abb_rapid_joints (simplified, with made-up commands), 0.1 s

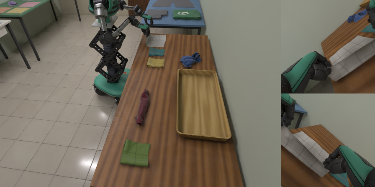R joints 12 37 -49 133 -10 -76 55, 394 -69 883, 23 3 -97, 97 10 23, 0, tips 13 41 125, 23 47 124, 4 52 125, -13 47 122, -27 49 110. L joints 1 48 -32 136 1 -67 51, 401 150 883, 22 -2 -98, -97 11 -22, 0, tips 16 -47 121, 22 -57 126, 4 -53 124, -13 -50 122, -28 -53 109. Torso joints 301. Base. Camera 606 -1825 1680, -13 74 -66, 99 14 -3
T_ROB_R: MoveAbsJ [12.5,36.7,-48.8,132.7,-9.5,-76.4,55.2], v10, fine, tool0;
T_ROB_R: g_MoveTo 0.0;
T_ROB_R: Set_thumb [12.6,40.8,124.6];
T_ROB_R: Set_index [22.6,46.6,124.3];
T_ROB_R: Set_middle [4.4,51.8,125.5];
T_ROB_R: Set_ring [-12.6,47.2,121.9];
T_ROB_R: Set_little [-27.2,49.3,109.6];
T_ROB_L: MoveAbsJ [1.1,47.8,-31.7,136.1,0.8,-66.6,50.6], v10, fine, tool0;
T_ROB_L: g_MoveTo 0.0;
T_ROB_L: Set_thumb [16.0,-47.1,121.3];
T_ROB_L: Set_index [22.4,-57.0,125.9];
T_ROB_L: Set_middle [4.2,-52.7,123.7];
T_ROB_L: Set_ring [-12.9,-50.4,122.1];
T_ROB_L: Set_little [-27.9,-52.6,109.5];
Set_torso [300.7];
Set_base [0.0,0.0,0.0];

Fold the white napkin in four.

T_ROB_R: MoveAbsJ [15.3,35.4,-47.0,130.5,-5.2,-77.1,52.8], v150, fine, tool0;
T_ROB_R: g_MoveTo 0.1;
T_ROB_R: Set_thumb [17.9,66.0,113.8];
T_ROB_R: Set_index [19.6,36.0,119.1];
T_ROB_R: Set_middle [4.8,44.7,122.0];
T_ROB_R: Set_ring [-12.6,47.9,121.8];
T_ROB_R: Set_little [-27.1,49.6,109.6];
T_ROB_L: MoveAbsJ [5.3,46.0,-31.7,133.7,4.7,-68.2,48.1], v200, fine, tool0;
T_ROB_L: Set_thumb [17.4,-60.1,115.2];
T_ROB_L: Set_index [20.0,-43.2,120.3];
T_ROB_L: Set_middle [4.7,-50.5,123.1];
T_ROB_L: Set_ring [-12.9,-51.0,122.0];
T_ROB_L: Set_little [-27.8,-53.0,109.5];
